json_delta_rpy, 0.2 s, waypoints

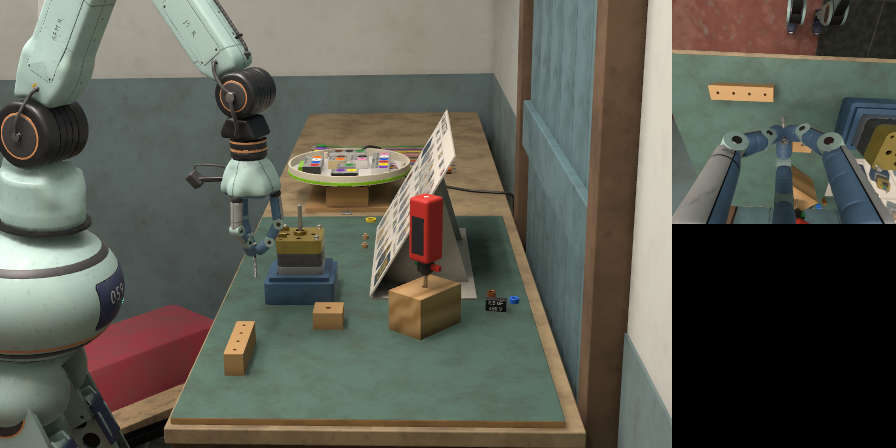R 367 -142 169, 0 -1 -100, 47 88 -1, 0, tips 0 -8 146, 7 4 146, -8 4 145. Base. Camera 614 -1718 693, -7 95 -29, 100 6 -2

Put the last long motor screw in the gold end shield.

{"arm": {"position": {"x": 6.7, "y": 50.6, "z": 13.0}, "rotation": {"roll": 0.5, "pitch": 0.1, "yaw": 3.0}, "thumb": {"thumb_x": 0.0, "thumb_y": 3.2, "thumb_z": -1.7}, "index": {"index_x": -5.0, "index_y": -3.0, "index_z": -3.1}, "middle": {"middle_x": 4.4, "middle_y": -2.5, "middle_z": -2.7}}, "base": {"forward": 0.0, "left": 0.1, "turn_left": 0.0}}
